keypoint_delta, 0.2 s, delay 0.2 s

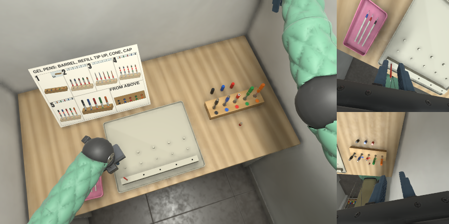R 381 653 654, 19 95 -24, 78 0 63, 30. L -205 913 156, -1 100 1, 82 0 57, 22. Base. Camera 1068, 0 93 37, 100 0 0

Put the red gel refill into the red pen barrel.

R500501501 L529483462500500502503501497 B500500500
